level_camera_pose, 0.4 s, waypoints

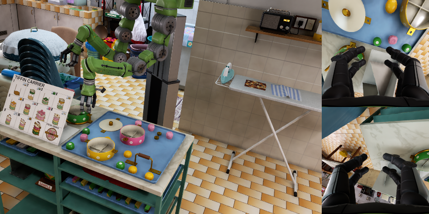R -569 686 1843, -47 85 -23, 82 33 -47, 35, tips 18 -26 147, 18 25 146, -18 25 146, -18 -26 146. L -320 770 1402, -4 100 1, -11 1 -99, 48, tips 19 32 146, 18 -32 147, -18 -32 147, -18 32 147. Base. Camera 1761, 5 46 89, 99 -11 0
R358671711453585477582533453035t500500500i500500500m500500500r500500500 L420692601496600501489501401048t500500500i500500500m500500500r500500500 B500500500

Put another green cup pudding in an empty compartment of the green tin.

R358671711453585477582533453036 L421720598494600501486500401048t500499500i500499500
